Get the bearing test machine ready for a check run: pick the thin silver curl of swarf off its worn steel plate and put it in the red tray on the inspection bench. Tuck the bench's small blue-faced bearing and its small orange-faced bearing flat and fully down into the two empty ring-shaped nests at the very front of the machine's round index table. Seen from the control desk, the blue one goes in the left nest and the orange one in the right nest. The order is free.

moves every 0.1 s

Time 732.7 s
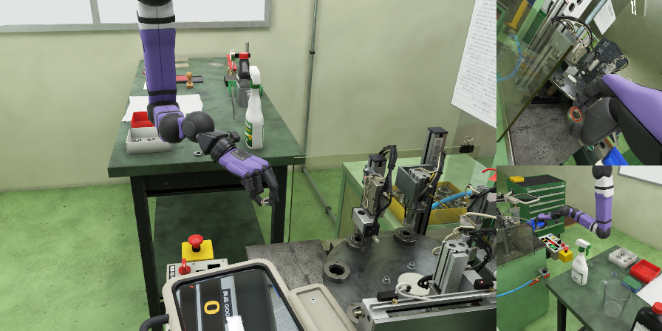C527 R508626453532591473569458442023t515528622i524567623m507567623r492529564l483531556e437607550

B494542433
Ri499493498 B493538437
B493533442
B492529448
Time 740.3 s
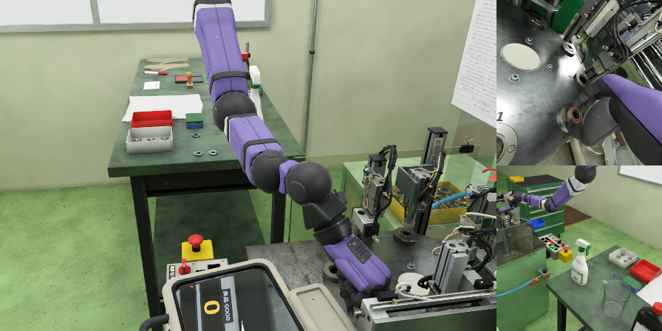C527 R545635382499600494577497436025t515527622i524568623m507567624r492529564l483531556e489581473

Rt500496500i500504500m500504500r500500499
Rr500500499
Ri500499500m500502500
Ri500499500m500503499r500500503l500499504
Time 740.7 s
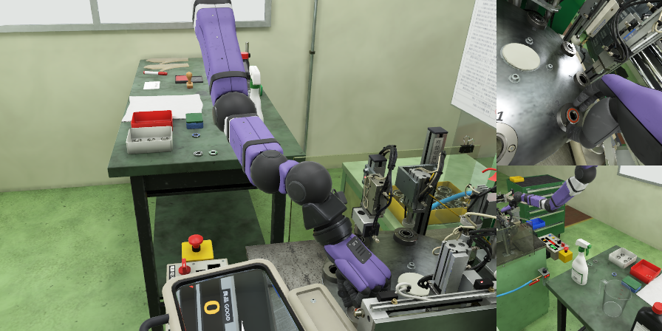C527 R545636382499600494577497436033t515523622i524571623m507571624r492529564l483531556e489581473

Rt500499500i500501500r499501510l500500508
Rl500500506
Rr499501505l500502509
Rr500502505l500502507
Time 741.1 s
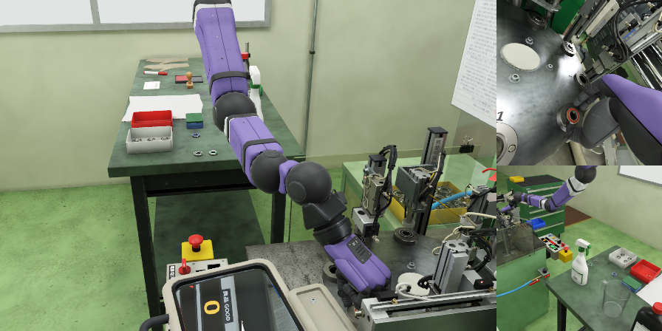C527 R545636382499600494577497436035t515523622i524572623m507574623r491530574l483531565e489581473

R500499500r500501503l500501503
R500497500r500501503l500501502
R500495500l500501502
R500493500l500501503
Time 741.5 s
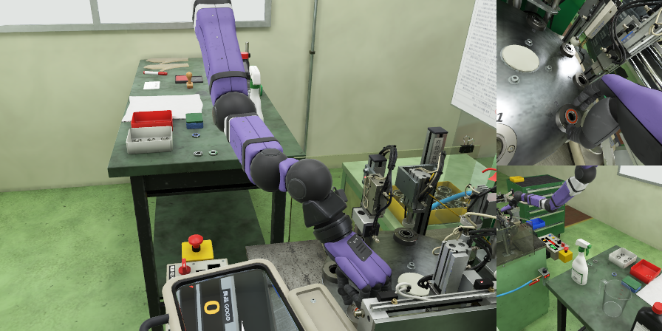C527 R545634382499600494577497437035t515523622i524573623m507574623r491531578l482532569e489581473

R499494500
R499497499
hold
hold
hold
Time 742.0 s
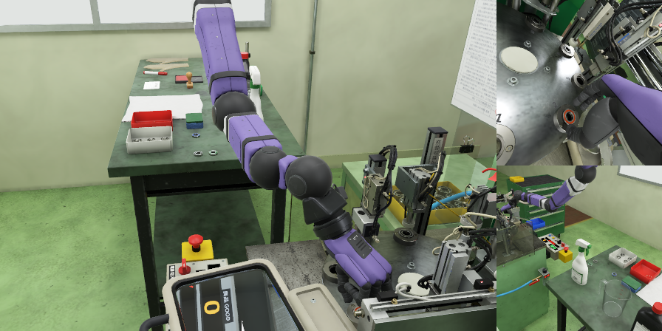C527 R545633382499600494577497436035t515523622i524573623m507574623r491531578l482532570e489580473

R493497506498500496500t500497500i500503500m500502500
R484495514497500492500
R472496525495501490500
R469493532494502488500
